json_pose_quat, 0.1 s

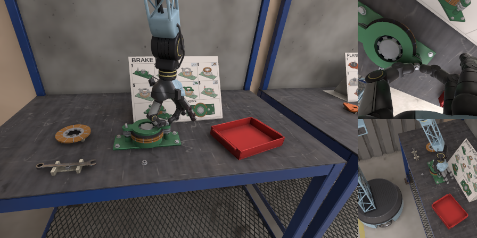R 617 -411 76, 0 0 -100, 43 -90 0, 10, tips 0 -19 158, 30 108 169, 0 15 160, -30 109 170. Base. Camera -1 -283 447, 84 -24 -49, -25 -97 4
{"arm": {"position": [0.617, -0.411, 0.076], "rotation": [0.001, 0.975, 0.220, -0.001], "gripper": 0.010, "thumb": [0.000, -0.019, 0.158], "index": [0.030, 0.108, 0.169], "middle": [0.000, 0.015, 0.160], "ring": [-0.030, 0.109, 0.170]}, "base": [0.000, 0.000, 0.000]}

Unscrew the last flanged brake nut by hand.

{"arm": {"position": [0.616, -0.411, 0.076], "rotation": [0.001, 0.900, 0.436, 0.000], "gripper": 0.000, "thumb": [0.000, -0.014, 0.155], "index": [0.030, 0.100, 0.174], "middle": [0.000, 0.006, 0.156], "ring": [-0.030, 0.105, 0.172]}}
